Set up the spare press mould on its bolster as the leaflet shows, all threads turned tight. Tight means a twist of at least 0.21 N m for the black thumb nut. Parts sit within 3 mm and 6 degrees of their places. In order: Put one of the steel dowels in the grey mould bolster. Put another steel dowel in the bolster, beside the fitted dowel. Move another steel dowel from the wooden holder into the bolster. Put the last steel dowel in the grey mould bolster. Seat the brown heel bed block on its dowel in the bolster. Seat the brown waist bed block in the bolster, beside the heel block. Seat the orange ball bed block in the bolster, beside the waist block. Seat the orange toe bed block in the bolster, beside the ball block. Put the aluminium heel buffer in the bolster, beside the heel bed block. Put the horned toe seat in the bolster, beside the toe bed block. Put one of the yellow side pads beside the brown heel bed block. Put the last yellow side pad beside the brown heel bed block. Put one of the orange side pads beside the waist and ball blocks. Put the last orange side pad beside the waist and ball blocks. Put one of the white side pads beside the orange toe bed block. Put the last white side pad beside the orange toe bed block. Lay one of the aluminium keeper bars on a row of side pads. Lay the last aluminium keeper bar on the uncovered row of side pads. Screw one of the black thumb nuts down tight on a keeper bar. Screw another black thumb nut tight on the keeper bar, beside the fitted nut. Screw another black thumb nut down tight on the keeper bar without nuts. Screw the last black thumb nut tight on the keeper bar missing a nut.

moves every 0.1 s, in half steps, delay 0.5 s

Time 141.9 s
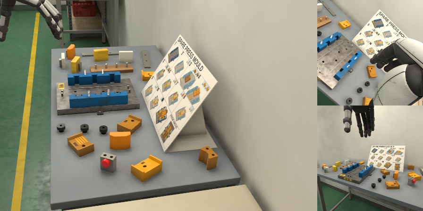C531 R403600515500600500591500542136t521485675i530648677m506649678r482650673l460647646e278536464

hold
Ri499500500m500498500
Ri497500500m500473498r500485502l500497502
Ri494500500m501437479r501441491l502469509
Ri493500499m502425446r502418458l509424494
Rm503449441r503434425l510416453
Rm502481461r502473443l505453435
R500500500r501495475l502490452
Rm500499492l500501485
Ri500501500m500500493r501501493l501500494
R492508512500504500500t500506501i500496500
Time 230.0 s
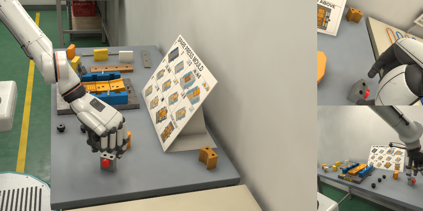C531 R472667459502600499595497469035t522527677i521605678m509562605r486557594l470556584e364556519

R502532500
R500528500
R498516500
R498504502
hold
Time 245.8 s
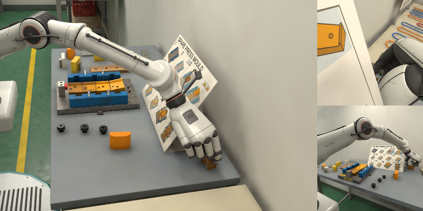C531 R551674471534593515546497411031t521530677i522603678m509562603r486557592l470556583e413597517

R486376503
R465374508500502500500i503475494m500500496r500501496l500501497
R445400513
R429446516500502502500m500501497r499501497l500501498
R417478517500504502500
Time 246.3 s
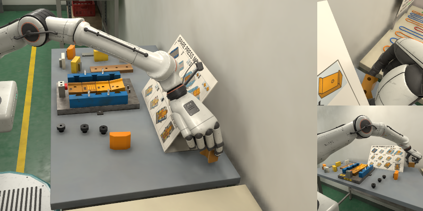C531 R551663470534593515546497411030t521531677i521602678m509562596r486557585l470557577e412596517

R411488520500504502500m500502498r499502499l500501499
R398494528502504502500
R387498537502506502500
R379500548500506502500
R376500562500506504500
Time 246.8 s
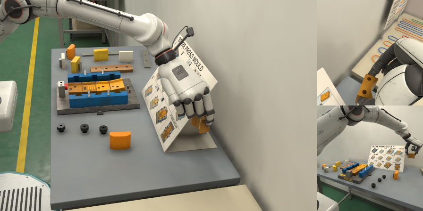C531 R539639473535593514544497410030t521531677i521602678m509562590r486559581l469559573e400579520

R383500577502506504500r500501499
R394500591502506504500
R409502606502506506500
R424502619502506506500
R444502627502506504500
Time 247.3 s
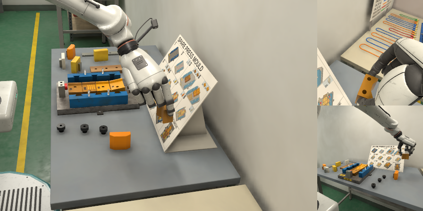C531 R506638484537592511538496408031t521531677i521602678m509564589r485560580l469559572e369556530

R460502632502504504500
R473502637502502504500
R485504637502502504500
R491504640502504504500
R491504638
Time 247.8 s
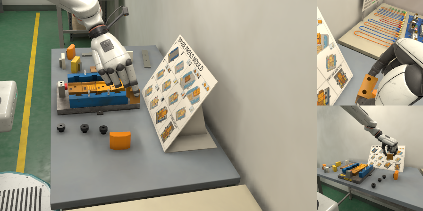C531 R485638509537592509532496405031t521531677i521602678m509564589r486561579l469559572e350551537

R491506640504502502500
R492516634504504502500
R493550608
R495580578
R495582542
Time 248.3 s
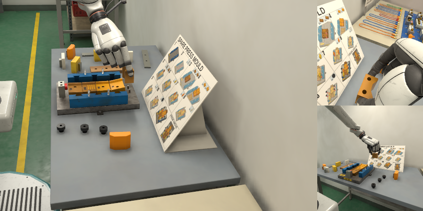C531 R479638550537593506527495404031t521531677i521602678m509564589r486561579l469559572e350551543

R497560514
R496534500502500500500
R498510498
hold
hold
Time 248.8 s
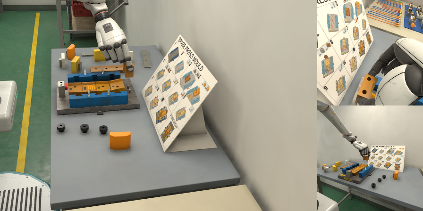C531 R478652575536593505525496403031t521531677i521602678m509564589r486561579l469559572e361554553

hold
hold
R498498496
hold
R498498496
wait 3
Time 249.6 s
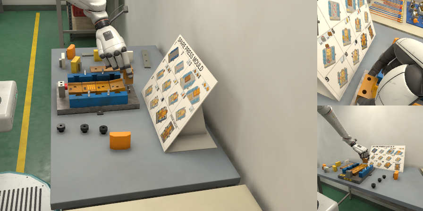C531 R478656575536593506525497403031t521531677i521602678m509564589r486561579l469559572e363555554

R500502500
R500506500502498498500
R498512500
R496518498500498500500
R498526500
R500528500
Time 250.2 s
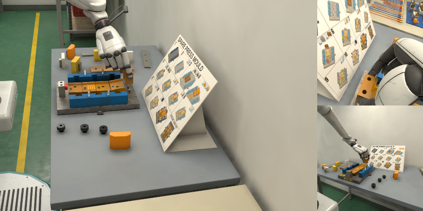C531 R478657575536593506525497403031t521531677i521602678m509564589r486561579l469559572e363555554

R498524498
R496518498
R498516498
R498516498
R498508498
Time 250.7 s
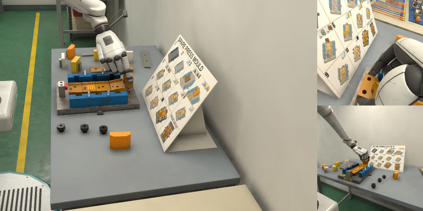C531 R478663576537593507526497404031t521531677i521602678m509564589r486561579l469559572e365556555

R498502498
hold
hold
Rt501519496i502481496
Rt501507499i501493499
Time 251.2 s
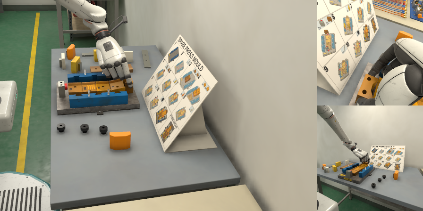C531 R478668575537593507526497404031t521531677i521602678m509564589r486561579l469559572e367557557

Rt500499500i500501500
Rt500499500i500501500
Rt500499500i500501500
Rt500498500i500502500
Rt500494500i500505500m500499503r500499502l500499502
Rt500493500i500506500m500499508r501496504
Rt500496500i500503500m500499508r500498508l501497507
Ri500501500m500500509r500499506l501499504
R498496498m500499508r500500504l501498507
R498484498m500499506r500500503l501499506
R498470498m500500504r500500503
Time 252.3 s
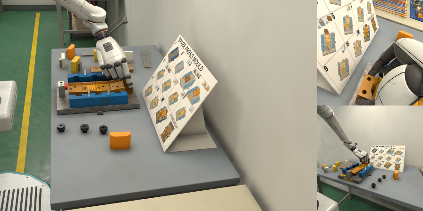C531 R478668575537593507526497404038t521527677i521607678m509564590r486560580l469559573e367557557

R500464498r500500503
R500466498r500500503
R498480498r500500503l500500501
hold
R500498500
